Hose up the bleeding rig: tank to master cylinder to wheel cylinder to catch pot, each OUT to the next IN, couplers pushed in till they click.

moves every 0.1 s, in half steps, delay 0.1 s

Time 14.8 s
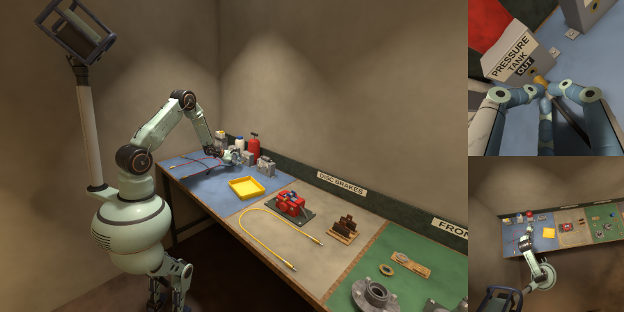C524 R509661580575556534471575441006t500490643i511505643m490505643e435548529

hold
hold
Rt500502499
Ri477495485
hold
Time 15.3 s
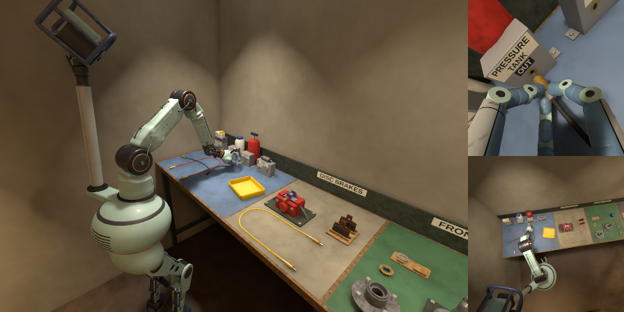C524 R509661580575556534471575441006t500489643i511505643m490505643e435548529

R502500501501500498500m523494484
hold
R505500503
R506500506
R508500507
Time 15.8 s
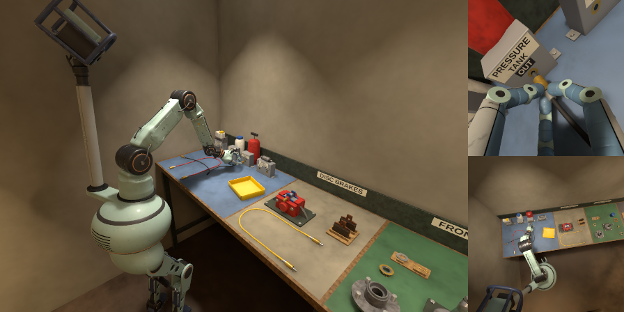C524 R510661580576555535471576442006t500489643i511505643m490505643e436549529

R509498508
R513500510501500498500t500501500
R515500514i478496486m522495486
R520498517
R520500517
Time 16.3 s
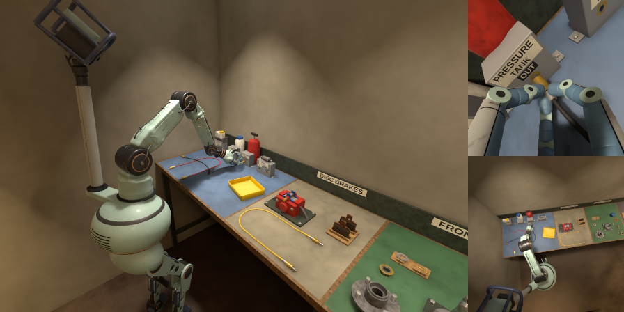C524 R512661582576555535472576442007t500490643i511506643m490506643e436550529

R524498519t500509494i484490489m516490489
R526498522
R525496521t500507495m515488490
R519496516t500504498i483489490
R513498510
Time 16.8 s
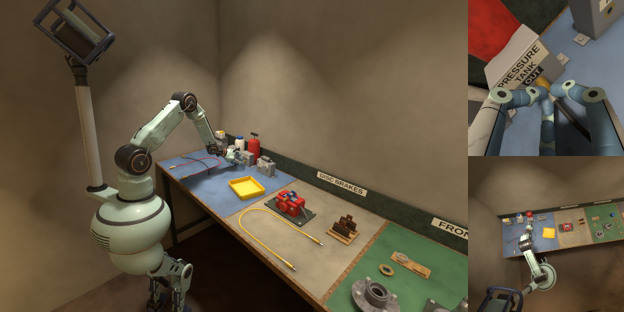C524 R514661584576556534471576442006t500494640i511508643m490509642e437551530

R505500503
R501502498
R498504496i486491492m514490492
R498502496t500502499i494497497m506497497
Rt500501499i500502500m500502500
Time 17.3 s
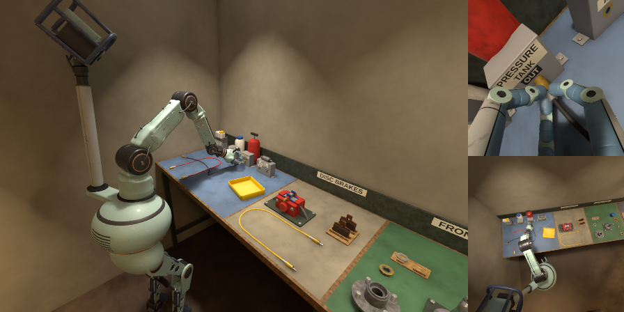C524 R513661583576555535472576442005t500492641i511506643m490506643e437551530

Rt500500499i501503500m499503500
hold
hold
Rm500501499
Ri500501499m500501499
Rt500502499
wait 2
